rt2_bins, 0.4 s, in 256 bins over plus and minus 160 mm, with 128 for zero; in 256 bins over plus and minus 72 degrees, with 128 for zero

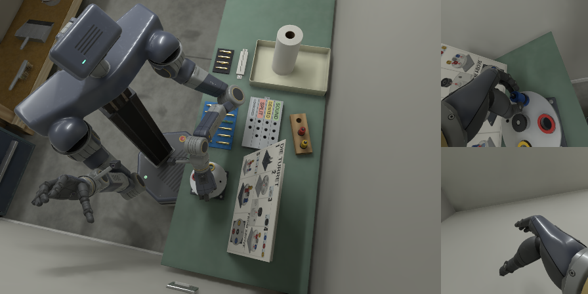R 350 -304 617, 82 -26 50, -52 -1 85, 96, tips 15 -12 123, 21 106 124, 4 106 125, -13 107 122, -28 104 102. L 443 -36 112, 0 0 -100, -79 62 0, 28, tips 16 -25 124, 23 -67 125, 6 -68 125, -9 -40 59, -21 -40 53. Base. Camera 700 -117 1271, -26 21 -94, 75 66 -6

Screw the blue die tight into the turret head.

0 128 127 128 128 128 128 0 128 128 128 128 128 128 128 128 128 128 128 128 128 128 128 128 128 128 128 128 133 239 128 120 126 128 131 128 128 131 127 128 128 129 128 129 129 128 128 128
